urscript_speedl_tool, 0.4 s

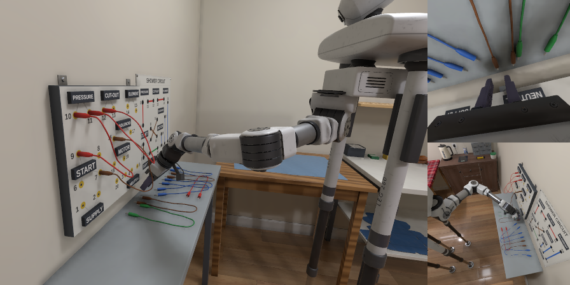R -235 386 832, -57 81 13, -23 -1 -97, 26. Base. Camera 1247, 1 24 97, 100 -6 0

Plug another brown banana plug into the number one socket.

speedl(in_tool([0.025, 0.000, 0.027, -0.03, 0.00, -0.03]), a=5)
rq_move(196)
set_base([0.000, 0.000, 0.000])
